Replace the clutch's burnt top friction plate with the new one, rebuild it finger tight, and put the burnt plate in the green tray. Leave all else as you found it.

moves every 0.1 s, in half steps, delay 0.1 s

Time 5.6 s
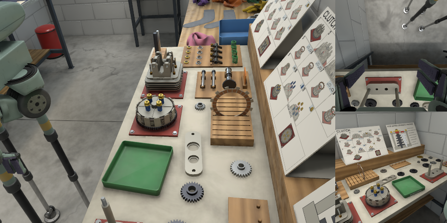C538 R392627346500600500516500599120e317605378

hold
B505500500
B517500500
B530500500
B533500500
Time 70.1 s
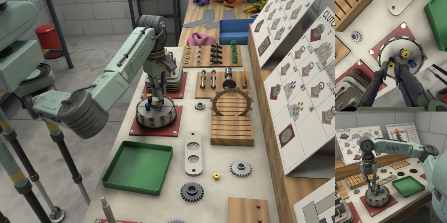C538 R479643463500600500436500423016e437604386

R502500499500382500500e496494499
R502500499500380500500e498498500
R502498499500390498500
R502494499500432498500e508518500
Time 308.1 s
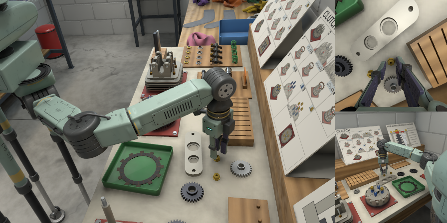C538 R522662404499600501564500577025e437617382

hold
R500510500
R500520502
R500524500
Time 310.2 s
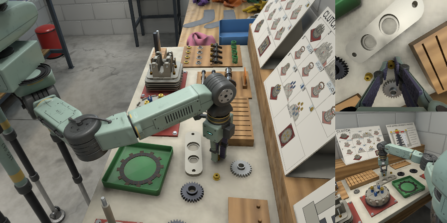C538 R522665404499600500564500577016e436619382

R485434517500484500500
R463440540500464500500e479454495
R441458562500446500500e468458486
R431468571500438500500
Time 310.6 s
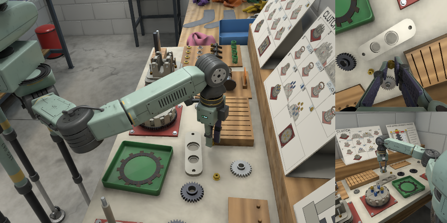C538 R515652413500600500544500590016e432610381

R430468573501434502500
R430468575501432502500
R430468575501434502500
R428468575500434502500
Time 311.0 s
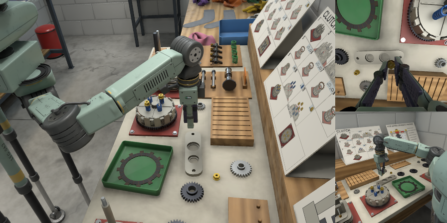C538 R502646426500600500502500600016e429608379

R428468575501434502500
R430468575501434502500
R432470574502434500500
R436476568500438500500
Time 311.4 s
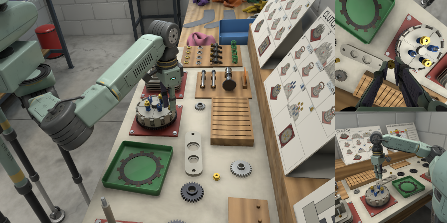C538 R485638444500600500450501587016e429606379

R444486558501448502500
R468506537501470502500
R488522514501488502500e497498497
R498520501e489488495
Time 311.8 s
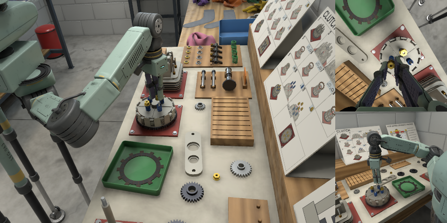C538 R477638452500600500431500572016e431606381

Re493494496
hold
R502500500
R502502500
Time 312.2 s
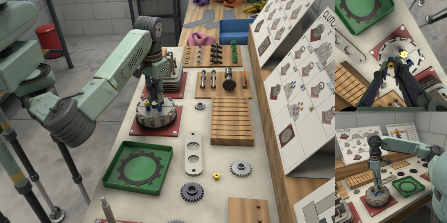C538 R477640452499600500430499572016e430605380

R502506500
R504512501
R502516500
R500516500
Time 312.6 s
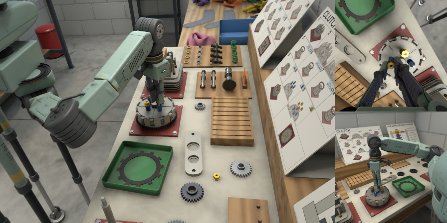C538 R478642452499600500430500572016e430606380

hold
hold
R500502500500548500500
R500502500500598500500
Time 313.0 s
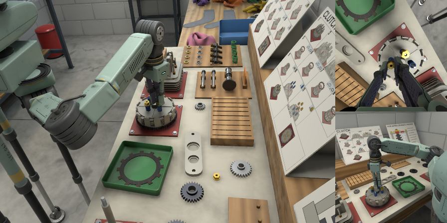C538 R477643452499600500433499574016e430607380

R500502500500618500500
R500502500500618500500e472446505
R500502500500618500500e478458505
R500502500500620500500e489480503
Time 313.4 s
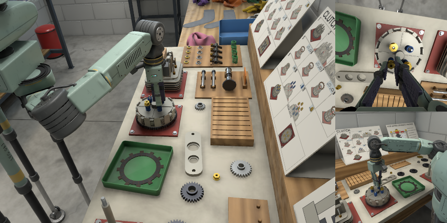C538 R477643452500600500512500599016e426598380

R500502500500620500500e502502500
R500502502500616500500e500500500
R500502502500618500500e500500500
R500502502500618500500e502502500
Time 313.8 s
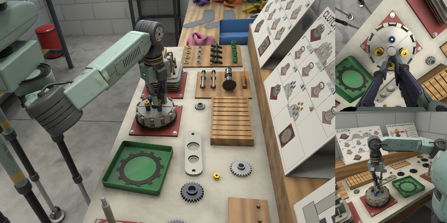C538 R477643452500600501590500544016e424595380

R501502502500618500500e502500500
R501502502500618500500e502502500
R501502502500620500500e502502500
R501502502500620500500e500500500
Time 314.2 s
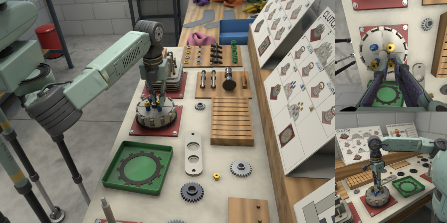C538 R477643452500600500595500470016e424595380

R501502502500618500500e506506501
R501502502500616500500e502502500
R502502500500616500500e500498500
R502502500500618500500e500500500
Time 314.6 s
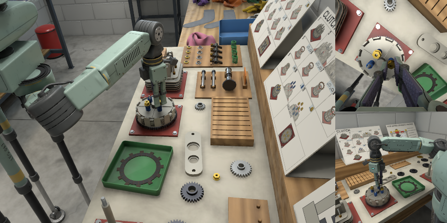C538 R477643452500600500538500407016e424596380

R502500500500618500500e500500500
R502500500500620500500e504504501
R502500500500618500500e502502500
R502500500500618500500e498496500
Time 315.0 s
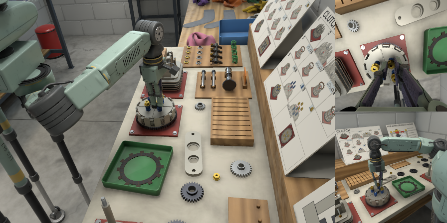C538 R477643452500600500452500412016e424596381

R502500500500618500500e500498500
R502500500500620500500e496490501
R500500500500620500500e498494501
R500500500500612500500e495490503
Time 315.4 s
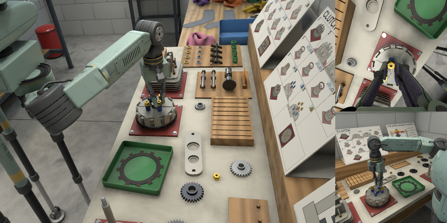C538 R477643452500600500402500479016e424594381

R500500500500572500500
hold
hold
hold
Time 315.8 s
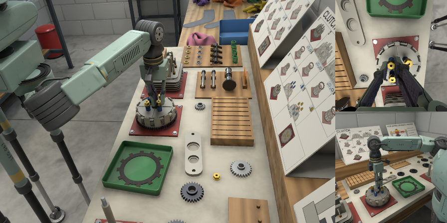C538 R477643452500600500402500522016e423593381

R500500500500452500510
R500500500500404500507e525548492
R500500500500384500500
R500502500500380500500
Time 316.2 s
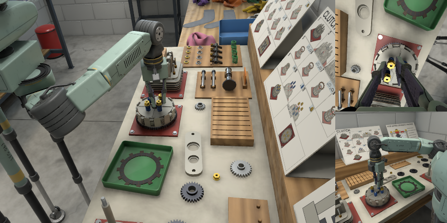C538 R477643452500600500403500478023e425597380

R500502500498380500500e515526499
R500500500500382500500e506514500
R500500500500384500500e498498500
R500500500500382500500e498498500
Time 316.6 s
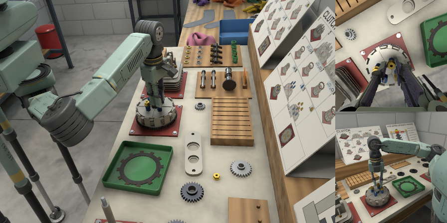C538 R477643453500600500455500411023e429604380

R500500500500382500500e498496500
R500500500500382500500e496494499
R500500498500382500500e499502498
R500500500500382500500e498498500
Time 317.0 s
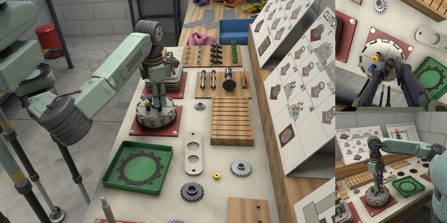C538 R477643452500600500539500408023e428603380

R500500500500382500500e504510499
R500500500500382500500e500500500
R500500500500382500500e502504500
R500500500500382500500e498496500
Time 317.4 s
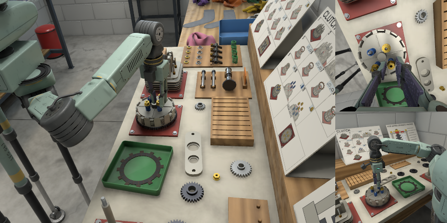C538 R477643452500600500596500471023e428604379

R500500500500382500500e498496500
R500500500500380500500e500500500
R500500500500382500500e498494501
R500500500500380500500e502502500
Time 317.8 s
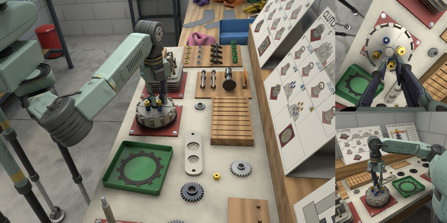C538 R477643452500600500584500554023e428604379

R500500500500380500500e500498500
R500500500500380500500e506508501
R500500500500382500500e501500502
R500500500500392500477e504508501
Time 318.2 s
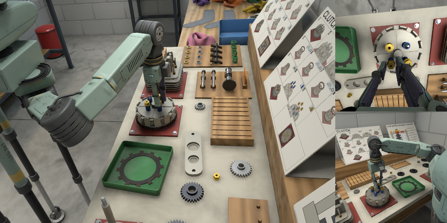C538 R477643453500600500501500600023e429604380

R500500500500432500500
R500500500500472500500
R500500500
hold
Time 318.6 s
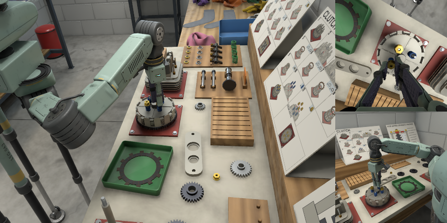C538 R477643452500600500470500595017e429606380

hold
hold
hold
R500500500500508500500
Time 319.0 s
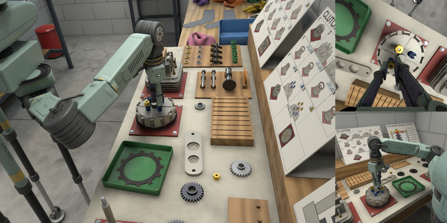C538 R477643452500600500471500596016e429606380

R500500500500550500500
R500500500500594500500
R500500500500616500500e474446506
R500500500500618500500e478452507
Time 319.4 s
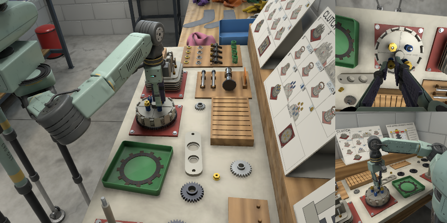C538 R477643452500600500516500599016e427602380

R500500500500620500500e489476503
R500500500500618500500e498496501
R500500500500620500500e498494501
R500500502500620500500e500498500
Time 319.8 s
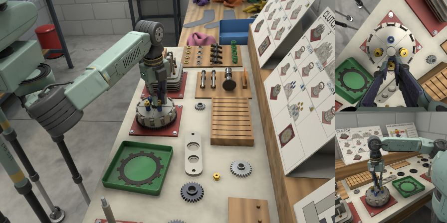C538 R477643452500600500587500550016e424596380

R500500502500618500500e504504501
R500500500500620500500e500500500
R500500500500622500500e500500500
R500500500500620500500e500500500
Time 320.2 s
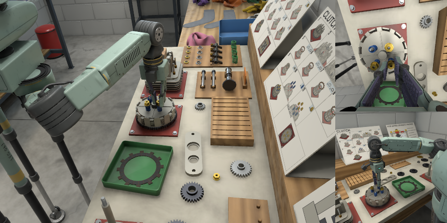C538 R477643452500600500594500465016e424596380

R502500500500620500500e502502500
R502500500500620500500e502502500
R502500500500618500500e498494501
R502500500500620500500e500498500
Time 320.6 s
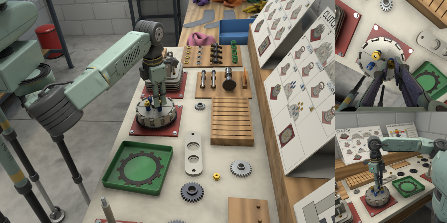C538 R477643452500600500531500405016e424596380

R500500500500618500500e502502500
R502500500500618500500e500500500
R502500500500622500500e502502500
R502500500500620500500e502500500
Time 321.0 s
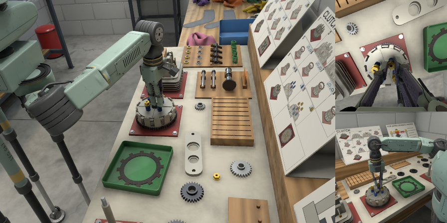C538 R477643452500600500447500415016e424595381

R500500500500620500500e500500500
R500500500500620500500e495490503
R500500500500620500500e497492503
R500500500500610500500
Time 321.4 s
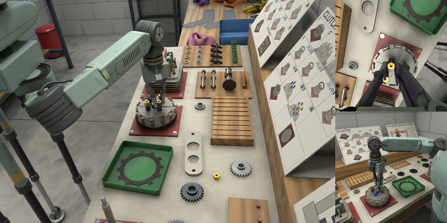C538 R477643452500600500400500499016e424594381

R500500500500572500500e490480506
hold
R500500500500504500500
hold
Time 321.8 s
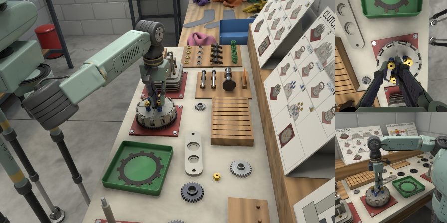C538 R477643452500600500405500530016e422592381

R500500500500492500510
R500500500500452500507
R500500500500408500500
R500500500500386500500e529554493
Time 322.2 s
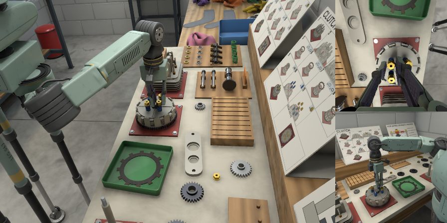C538 R477643452500600500400500497023e424596380

R502500500500382500500
R500500500500384500500e519534499
R500500500500380500500e508514500
R500500500500382498500e498498500
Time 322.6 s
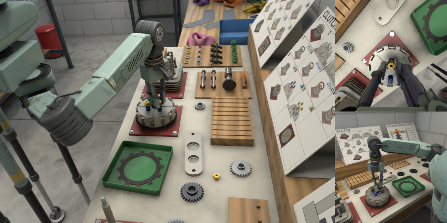C538 R477643452500600500439500421023e428604380

R500500500500382500500e500500500
R500500500500382500500e498496500
R500500500500384500500
R500500500500380500500e500502500
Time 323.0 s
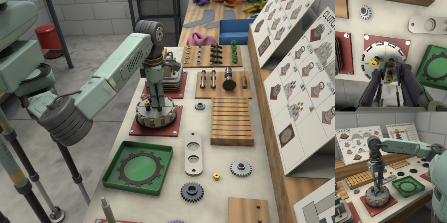C538 R477643452500600500509500400023e428603380

R500502500500382500500e498498500
R500500500500384500500e496494499
R500500500500380500500e496494499
R500500500500382500500e500502500
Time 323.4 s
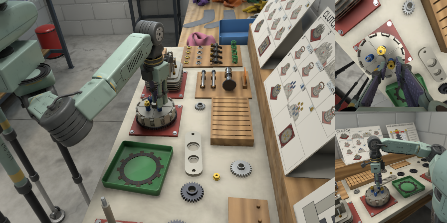C538 R477643452500600500583500444023e428604380

R500500500500384500500e498498500
R500500500500382500500e502502500
R500500500500382500500e498496500
R500500500500380500500e504510499
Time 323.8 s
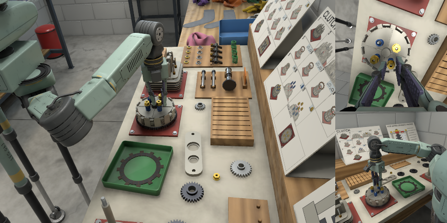C538 R477643452500600500597500526023e428604380

R500500500500380500500e502502500
R500500500500382500500e500500500
R500500500500382500500e500500500
R500500500500382500500e498494501
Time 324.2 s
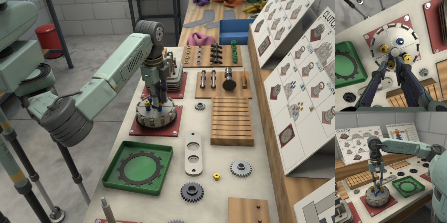C538 R477643452500600500542500591023e428604379

R500500500500390500477e500500500
R500500500500432500500
R500500500500474500500
hold
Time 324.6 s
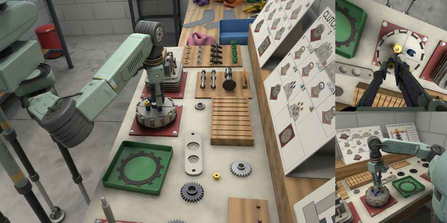C538 R477643452500600500480500598017e429605379

hold
hold
R500500500500508500500
R500500500500550500500
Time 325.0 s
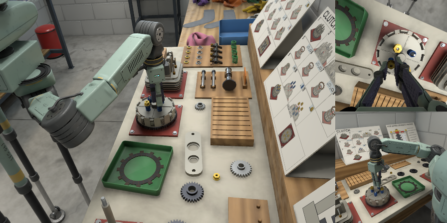C538 R477643452500600500479500598016e429605379

R500500500500594500500e479456503
R500500500500614500500
R500500500500616500500e484466506
R500500500500618500500e491482504
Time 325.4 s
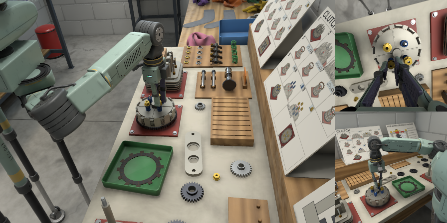C538 R477643452500600500545500589016e425598380

R500500500500616500500e500498502
R500500502500618500500e498494501
R500500502500618500500e500498500
R500500502500616500500e504508499
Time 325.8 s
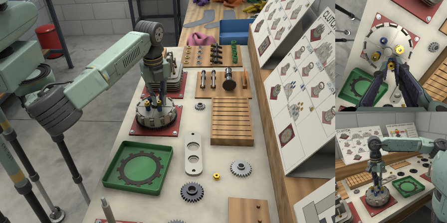C538 R477644452500600500597500524016e424595380

R500500500500620500500e500500500
R500500500500618500500e500500500
R500500500500618500500e504506499
R501500502500620500500e500500500
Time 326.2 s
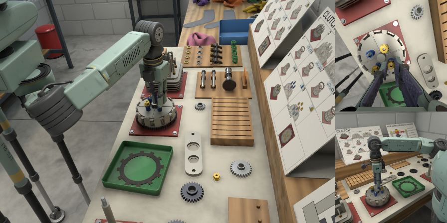C538 R477644452500600500573500432016e424596380

R501500502500616500500e500500500
R502500500500618500500e500496502
R502500500500618500500e500498500
R502500500500618500500e500498500
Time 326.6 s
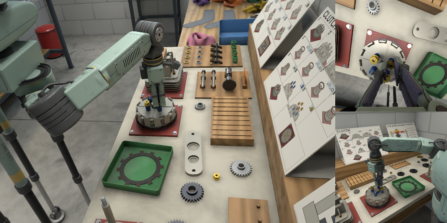C538 R477644452500600500506500400016e424596380

R502500500500618500500e500498500
R502500500500616500500e502506499
R502500500500616500500e500500500
R500500500500620500500e500498502
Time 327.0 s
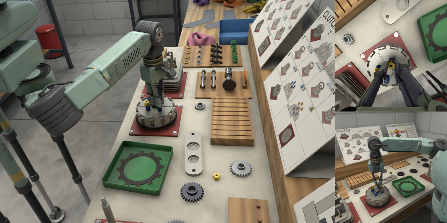C538 R477644452500600500428500431016e424596380

R500500500498620500500e495490503
R500500500498618500500e497492503
R500500500500608500500
R500500500500572500500
